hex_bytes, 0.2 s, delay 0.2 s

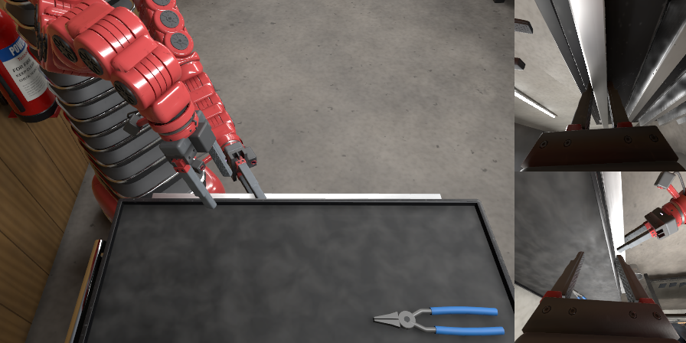R -85 560 402, 32 94 -12, 34 0 94, 61. L -12 681 447, 44 0 -90, 0 100 0, 24. Camera 745, -2 79 61, 100 3 0

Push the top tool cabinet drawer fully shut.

80580A7F88008008003E38017EF806800800800FF4
